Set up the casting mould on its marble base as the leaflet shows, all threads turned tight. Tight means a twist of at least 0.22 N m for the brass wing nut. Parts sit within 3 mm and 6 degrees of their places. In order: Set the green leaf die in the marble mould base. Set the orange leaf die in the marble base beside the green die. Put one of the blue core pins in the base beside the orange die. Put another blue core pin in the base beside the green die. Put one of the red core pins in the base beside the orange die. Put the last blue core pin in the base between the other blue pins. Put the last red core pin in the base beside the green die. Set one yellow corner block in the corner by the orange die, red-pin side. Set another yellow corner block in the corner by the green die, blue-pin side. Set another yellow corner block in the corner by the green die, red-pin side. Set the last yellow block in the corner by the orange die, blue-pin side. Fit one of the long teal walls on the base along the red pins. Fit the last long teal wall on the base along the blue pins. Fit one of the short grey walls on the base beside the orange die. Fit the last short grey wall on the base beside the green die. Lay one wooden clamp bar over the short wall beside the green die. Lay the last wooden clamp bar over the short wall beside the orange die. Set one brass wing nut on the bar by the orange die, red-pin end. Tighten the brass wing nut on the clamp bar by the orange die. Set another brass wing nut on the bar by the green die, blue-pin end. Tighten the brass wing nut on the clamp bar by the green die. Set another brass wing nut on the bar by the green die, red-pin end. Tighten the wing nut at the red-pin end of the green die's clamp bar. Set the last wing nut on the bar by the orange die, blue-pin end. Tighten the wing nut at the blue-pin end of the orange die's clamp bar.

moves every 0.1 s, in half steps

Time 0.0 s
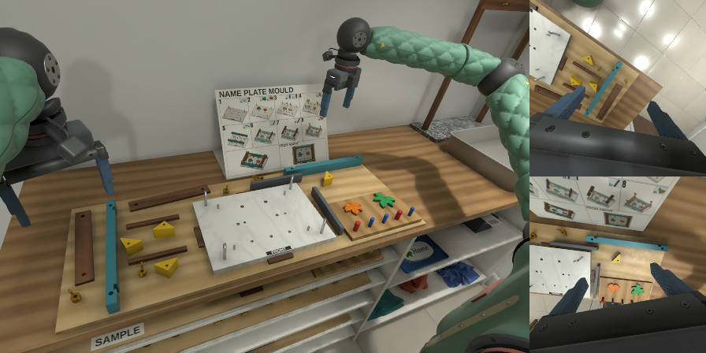C537 R568600465500600500573500568110e693565474 L434593337500600500427500432110e466560216

R504498499 L504496499
B500500495
B500500483
B500500467
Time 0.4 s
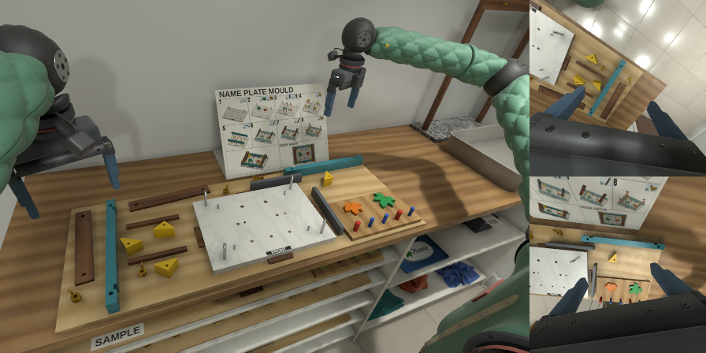C537 R574599467500600500576500565110e697565472 L436593344500600500424500435110e465560220

B500500452
B500500442
B500500433
B500500433
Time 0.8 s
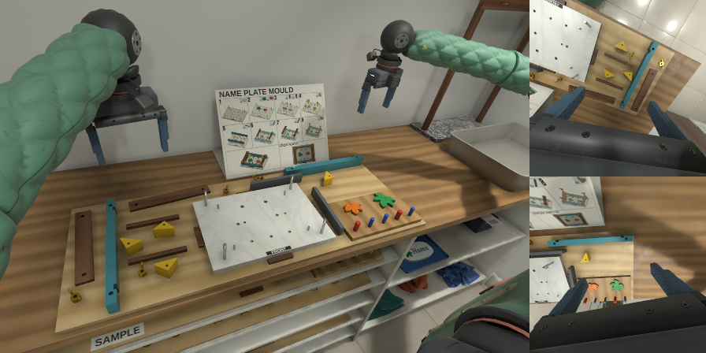C537 R607600477500600500586500551110e726565460 L449593380500600500414500449110e455560250

B500500434
B500500442
B500500454
L501498498 B500500468
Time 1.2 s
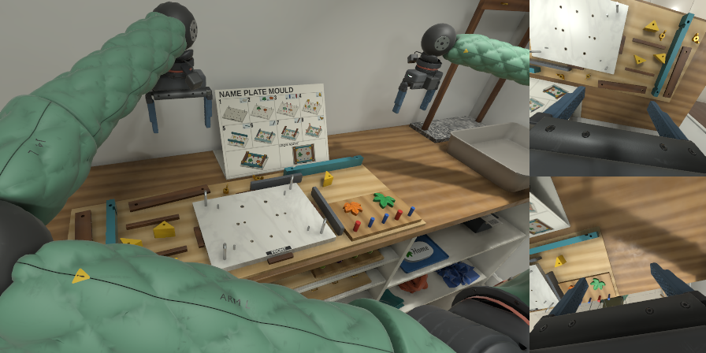C537 R634600479500600500593500538110e754565443 L463593407500600500407500463110e451560283

B500500485
hold
hold
hold
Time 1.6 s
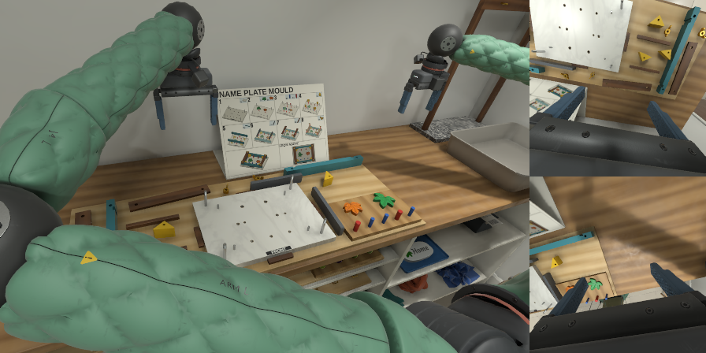C537 R639599479500600500594500535110e758565440 L466593412500600500406500465110e450560288

R502498501
hold
hold
hold
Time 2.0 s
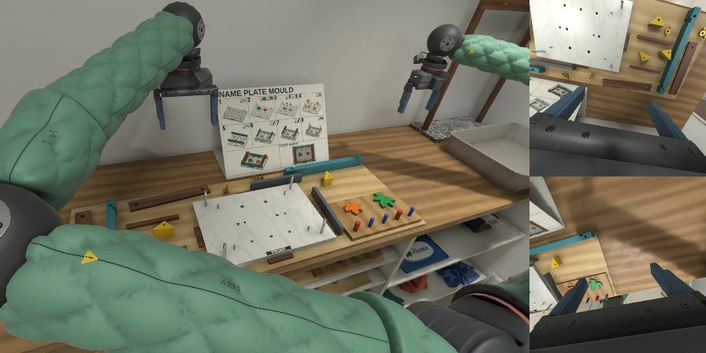C537 R639600479500600500594500535110e757565440 L466593412500600500406500465110e450560288

R498510485500494500467 L489504487500512500500
R489524470500488500500 L472514474500528500500
R481542454500480500500 L451524460500544500500
R474552441500474500500 L437530450500556500500e487546463
